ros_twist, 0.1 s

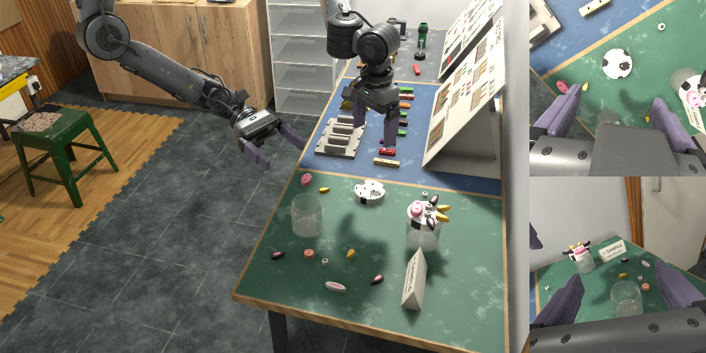R 299 44 187, 84 49 -24, 50 -86 0, 94. L 287 259 194, 0 0 -100, 94 35 0, 94. Base. Camera 1169 -88 806, -79 8 -61, 17 98 -9

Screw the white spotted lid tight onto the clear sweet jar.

right_twist: {linear: {x: 0.002, y: -0.001, z: -0.029}, angular: {x: 0.00, y: 0.00, z: 0.00}}
right_gripper: {position: 0.094}
left_twist: {linear: {x: 0.000, y: 0.001, z: -0.030}, angular: {x: 0.00, y: 0.00, z: 0.00}}
left_gripper: {position: 0.094}
cmd_vel: {linear: {x: 0.000, y: 0.000}, angular: {z: 0.00}}
